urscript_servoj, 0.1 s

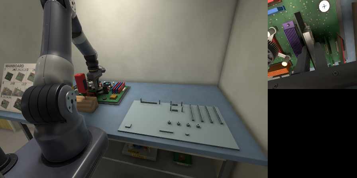R joints -18 44 84 0 52 107, 515 151 77, 0 1 -100, -100 -2 0, 12. Torso joints 539. Base. Camera -183 -334 424, 86 28 -42, 27 -96 -7
servoj([-0.3164, 0.7612, 1.4624, 0.0083, 0.9148, 1.8620])
rq_move(226)
set_torso([0.539])
set_base([0.000, 0.000, 0.0000])

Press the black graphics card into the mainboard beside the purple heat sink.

servoj([-0.3158, 0.7643, 1.4601, 0.0077, 0.9150, 1.8619])
rq_move(191)
set_base([0.000, 0.000, 0.0001])
